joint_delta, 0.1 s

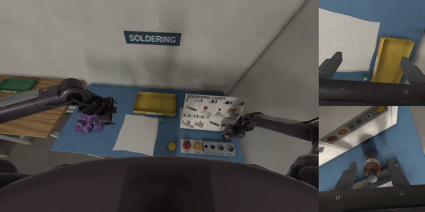R joints 59 62 -117 65 -35 7 -51, 371 -511 43, 0 0 -100, -48 -88 0, 56. L joints 88 72 -103 129 -66 -27 52, 418 258 307, 34 0 -94, 94 0 34, 110. Torso joints 944. Base. Head 0 57. Camera 125 -1 842, 54 0 -84, 0 -100 0

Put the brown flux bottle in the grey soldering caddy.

R499502501501503499500460 L500500500499500500500500 B500500500
